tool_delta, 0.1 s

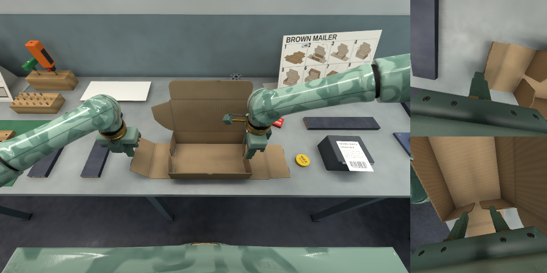R 147 518 313, -1 100 1, 0 -1 100, 49. L -259 533 304, 0 100 1, 100 0 0, 0. Base. Head 0 55. Camera 601, 0 82 57, 100 0 0

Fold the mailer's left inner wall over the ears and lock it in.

R496500514502499500503 L501501503475502500500
